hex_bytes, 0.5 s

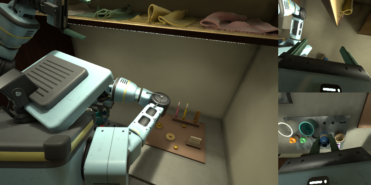R -183 600 631, 1 100 0, 99 -1 -17, 29. L -189 87 557, 92 32 -21, 32 -95 -4, 110. Base. Camera 734, 2 57 82, 100 -3 0

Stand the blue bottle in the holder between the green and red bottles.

6B2551A6C8037F98EECB3800800800800800800000800800800
